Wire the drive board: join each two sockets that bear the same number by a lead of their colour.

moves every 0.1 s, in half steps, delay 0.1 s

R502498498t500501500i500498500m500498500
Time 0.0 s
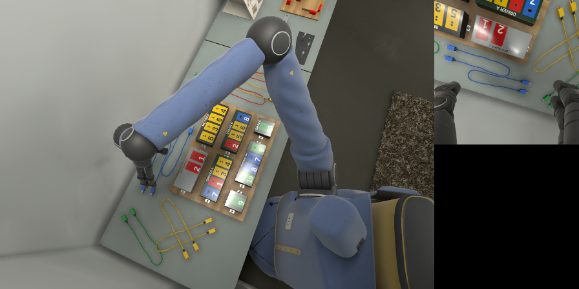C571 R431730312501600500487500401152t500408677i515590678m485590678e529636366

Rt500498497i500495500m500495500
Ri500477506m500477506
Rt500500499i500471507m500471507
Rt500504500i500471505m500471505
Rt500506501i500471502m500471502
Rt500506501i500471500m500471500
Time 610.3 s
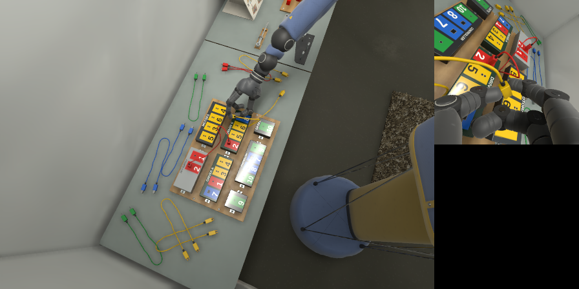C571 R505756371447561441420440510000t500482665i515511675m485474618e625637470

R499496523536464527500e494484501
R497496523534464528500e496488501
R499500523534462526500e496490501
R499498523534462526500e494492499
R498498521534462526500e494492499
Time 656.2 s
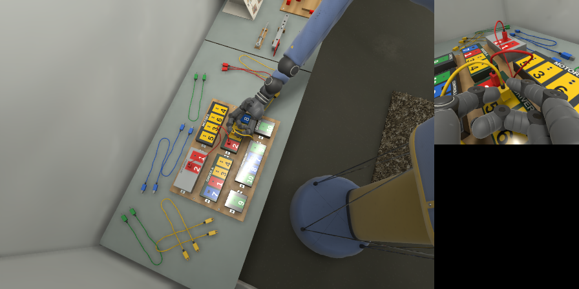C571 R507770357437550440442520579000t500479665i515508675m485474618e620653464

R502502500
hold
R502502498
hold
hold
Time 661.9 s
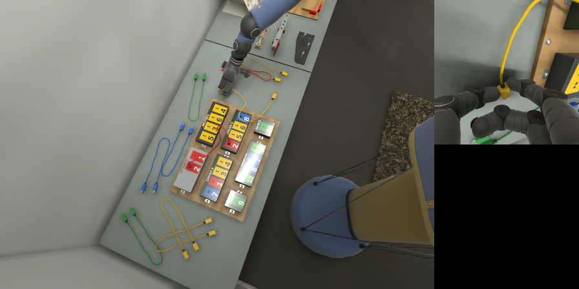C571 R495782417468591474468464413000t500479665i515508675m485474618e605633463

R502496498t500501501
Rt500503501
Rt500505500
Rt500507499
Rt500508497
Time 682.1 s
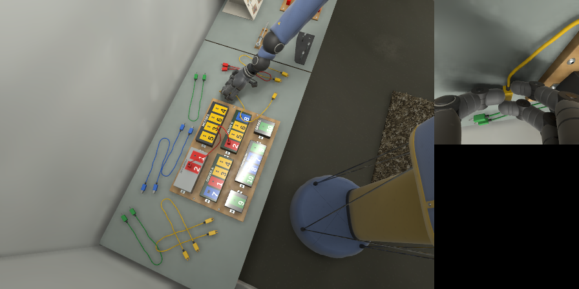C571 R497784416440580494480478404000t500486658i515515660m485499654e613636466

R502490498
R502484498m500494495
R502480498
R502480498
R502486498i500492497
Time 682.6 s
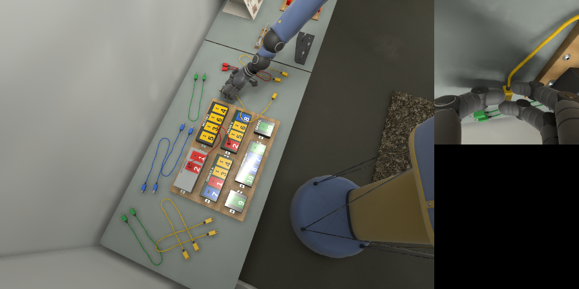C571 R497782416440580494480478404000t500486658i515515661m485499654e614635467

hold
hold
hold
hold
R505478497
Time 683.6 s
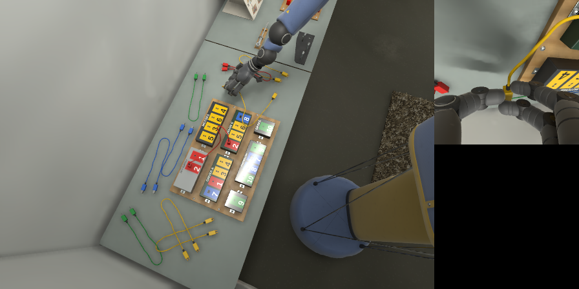C571 R502768414440580494480478404000t500486658i515515662m485499654e622630470

R556448472
R545460479e537482509
R526478487
hold
hold
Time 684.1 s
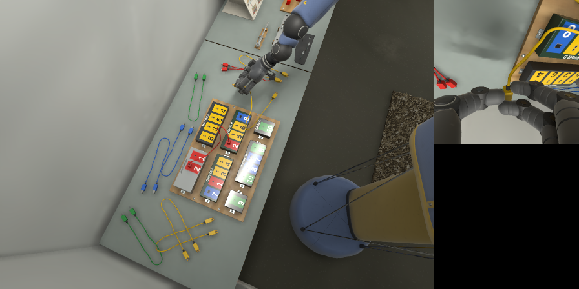C571 R513758409440580494480478404000t500486658i515515662m485499654e634625474

hold
R502496498
hold
hold
R506496499 B501499500
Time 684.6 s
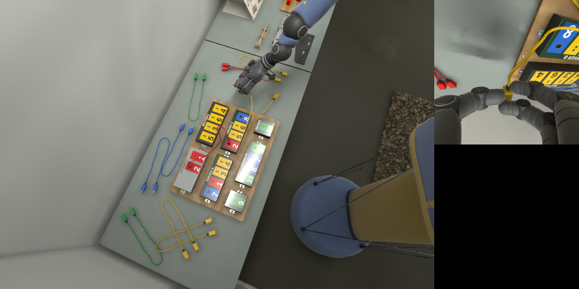C571 R513759409440580494480478404000t500486658i515515662m485499654e634625474

R510496500500502500500 B502498502
R516498501 B503497504
R521498502500502500500 B504496505
R527498503500502500500 B506495507
R531496504500504502500 B508494509
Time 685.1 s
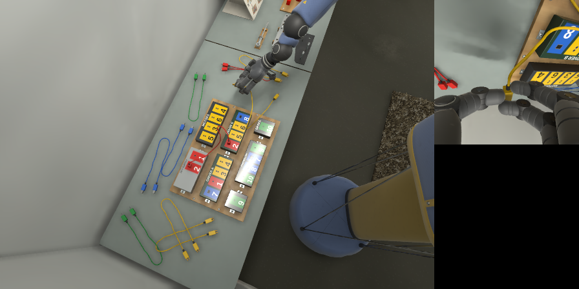C571 R514759410440580494480478405000t500486658i515515662m485499654e633625475

R535498503500504500500 B509493510
R540498504500504500500 B509492510
R544496505500504500500 B510492512
R550496506500506500500 B511491513
R550496506500506500500 B512490514
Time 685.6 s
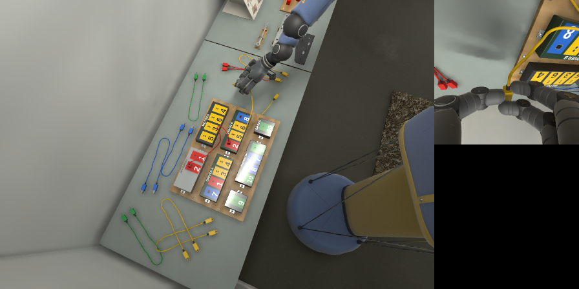C571 R513758410440580494480478405000t500486658i515515662m485499654e630624479

R553498508500506500500 B513489514
R553498508500506500500 B513489515
R554498505500506500500 B513489515
R557498507500506500500 B513489515
R557496507500506502500 B514489515
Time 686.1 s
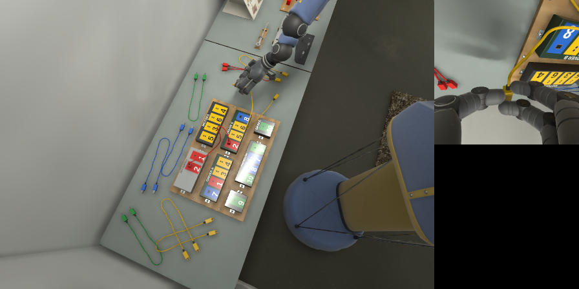C571 R514759410440580494480478405000t500486658i515515662m485499654e623622484

R555496507500506500500 B513489515
R552498506500504500500 B512490514
R548498506500504500500 B512491513
R550498506500504500500 B512491513
R542496506500506500500 B510491512
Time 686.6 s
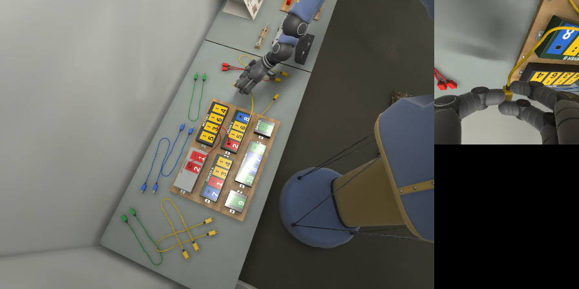C571 R514758409440580494480478405000t500486658i515515662m485499654e615619488

R538498505 B509492511
R535498503500504500500 B508493509
R529498504e523496501 B507494507
R525496503500502502500e522500500 B506495506
R518496500500502502500 B505497505
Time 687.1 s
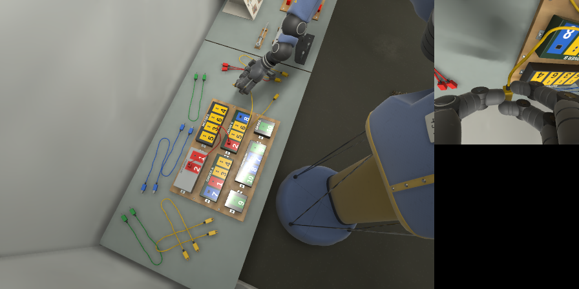C571 R514759410440580494480478405000t500486658i515515662m485499654e609617491

R514496499 B503498504
hold
hold
hold
R499468484496500493500
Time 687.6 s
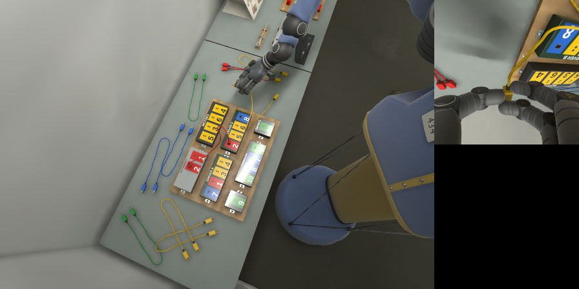C571 R513758409440580494480478405000t500486658i515515662m485499654e607617491

R494442469490500482500
R491442457486502472500
R490462449483502465500
R487474446482502461500
R484480442478504453500
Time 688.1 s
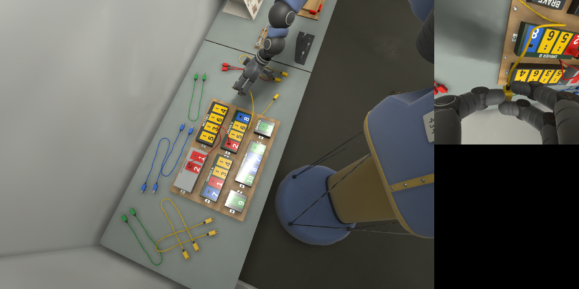C571 R512749400457589485475472407000t500486658i515515662m485499654e607616491

R486486440477504448500
R486490440478504443500
R486492440478504443500
R488494441480504443500
R488496441480504443500
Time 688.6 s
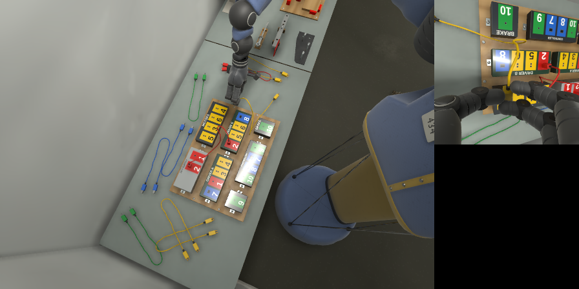C571 R509747385499595468457471414000t500486658i515515662m485499654e581620485

R486500440480504443500
R486504440480504443500
R487510437482502442500
R487518435484502442500e370540414
R489528435484502444500e375546405
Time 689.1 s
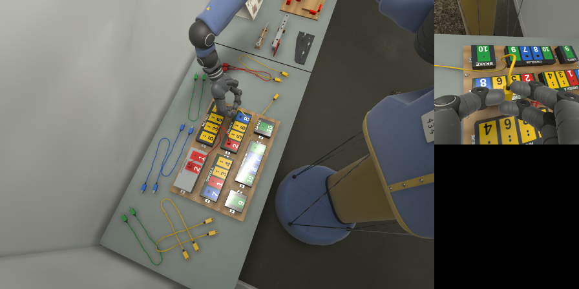C571 R507748369542578454443484420000t500486658i515515662m485499654e552627470

R488536439486502450500
R494550448490500459500
R497556464494500473500
R500552480497500486500
R503538493
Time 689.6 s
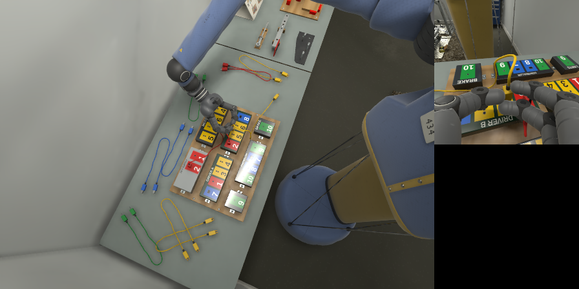C571 R505760357566553447439499421000t500486658i515515662m485499654e526641447

R504518497
hold
R502500498
hold
R502496498
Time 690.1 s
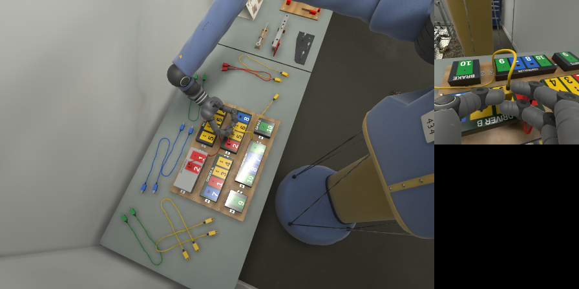C571 R505764357566553447439499421000t500486658i515515662m485499654e524644443

R501480494
R495464487
R483448479e480470490
R472442473e469456480
R468448474e464462475
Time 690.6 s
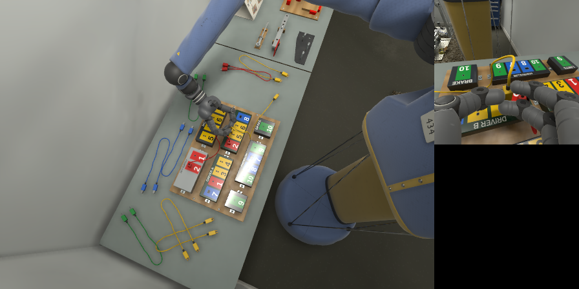C571 R502757354566553447439499421000t500486658i515515662m485499654e524641444

R471462479
R483478487
hold
hold
hold
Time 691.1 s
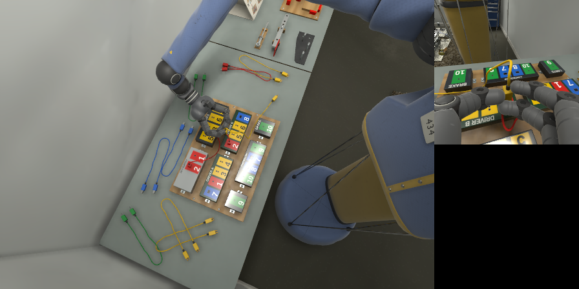C571 R497750350566553448439499421000t500486658i515515662m485499654e520635441

hold
hold
R501496496
R501498496
hold
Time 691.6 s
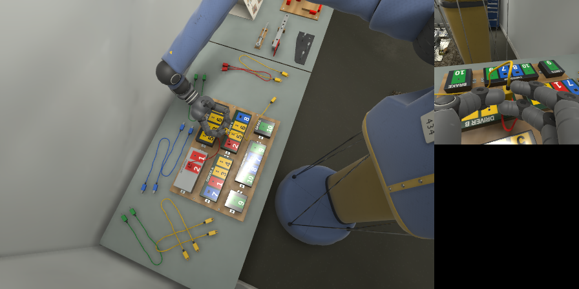C571 R497750350566553448439499421000t500486658i515515662m485499654e519635441

hold
R504496497
hold
hold
hold
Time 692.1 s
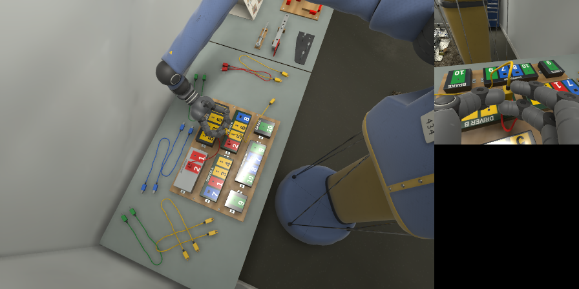C571 R497750350566553448439499421000t500486658i515515662m485499654e519635441

hold
hold
hold
hold
hold
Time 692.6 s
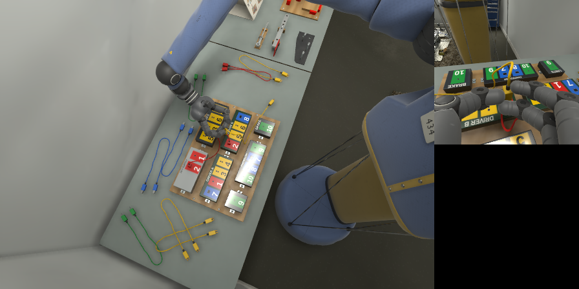C571 R497750350566553448439499421000t500486658i515515662m485499654e519635441

R497500513
R491502528
R483506546e480478482
R479508557e472470475
R477508560e472478473
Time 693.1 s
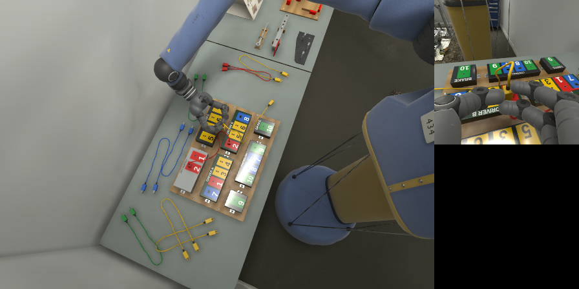C571 R494752357566553447439499421000t500486658i515515662m485499654e518634440

R483508555e474492475
R486506544
R490504533
R497502517
hold
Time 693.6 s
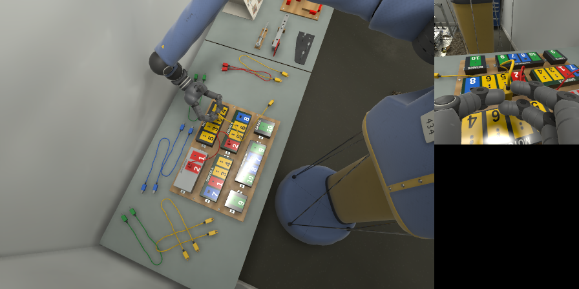C571 R489754369566553447438498421000t500486658i515515662m485499654e515630436

hold
hold
R523498491500498500500
R545502483500496500500
R572512475500494500500
R584520471500494500500
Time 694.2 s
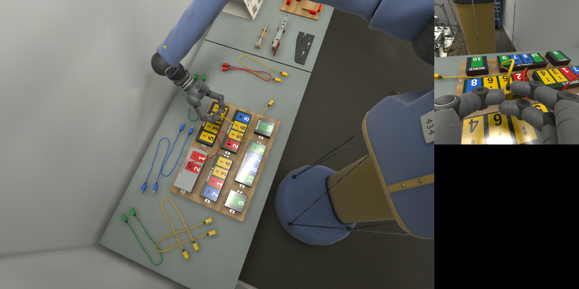C571 R493755368567553448440499420000t500486658i515515662m485499654e517630438

R574532473500494500500
R553542479500494500500e498526492
R528544488e488524482
R511534494
R504518497
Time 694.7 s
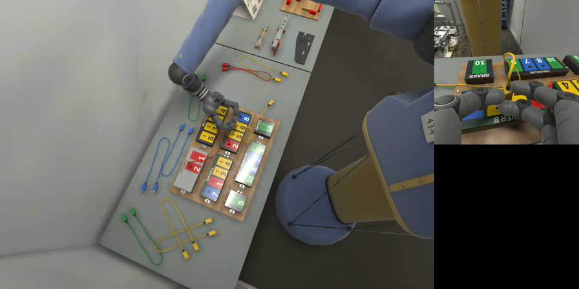C571 R508764363570553452444499417000t500486658i515515662m485499654e520636441

hold
hold
hold
R500498490498502498500
R494498483497504496500
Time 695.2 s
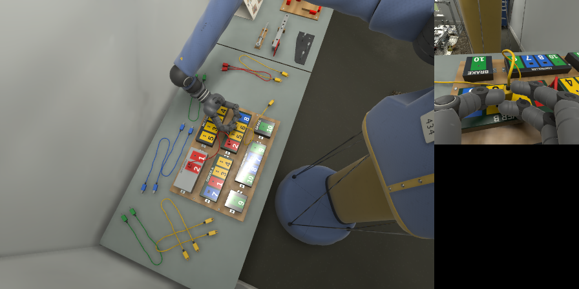C571 R509767363570553452444499417000t500486658i515515662m485499654e520638441

R493500477
R490500473500502500500
R491500475
R492500481
R496500489
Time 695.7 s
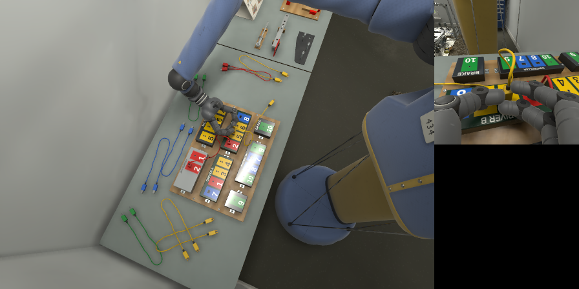C571 R506767358570551450442499418000t500486658i515515662m485499654e518640438

hold
hold
hold
hold
R504500497502496500500
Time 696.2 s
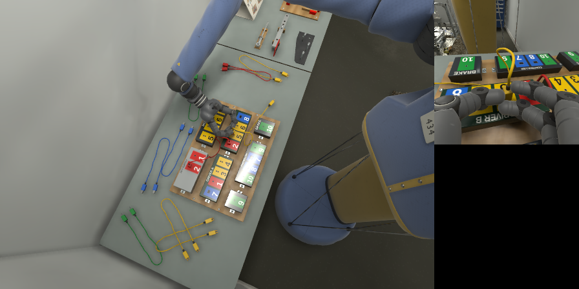C571 R505767357569551450442499419000t500486658i515515662m485499654e518641437

R503502495502494502500
R503504493
R505504497500498500500
R505502497
R505502497
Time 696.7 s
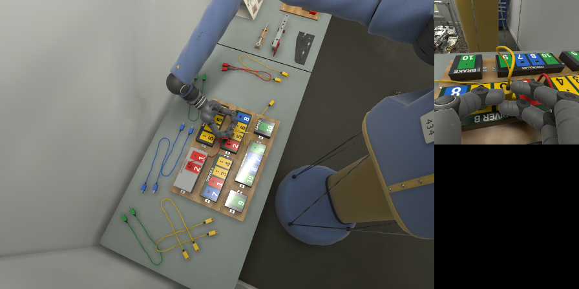C571 R505769357571552452444499417000t500486658i515515662m485499654e516641435

R504502497
R504502497
R504502497
hold
hold
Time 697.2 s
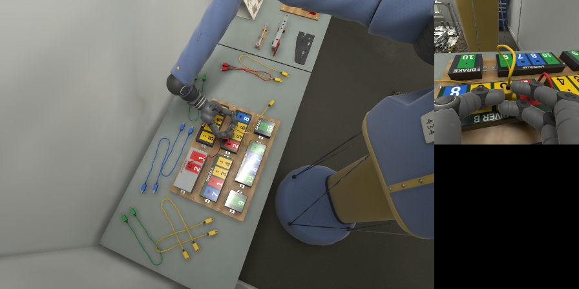C571 R505769356571552452444499417000t500486658i515515662m485499654e516641435

hold
hold
R505502497
R504504499
R504504499
hold
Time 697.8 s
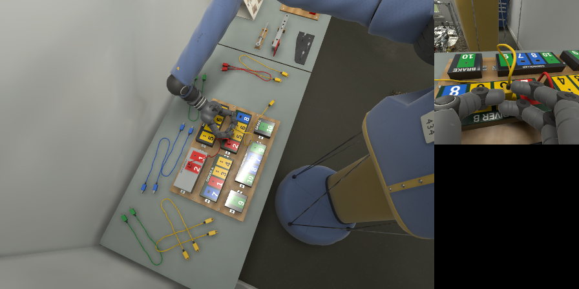C571 R505770357571552452444499417000t500486658i515515662m485498654e516642434

hold
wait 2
R506502499
R506504499m500494495
R506506499
hold
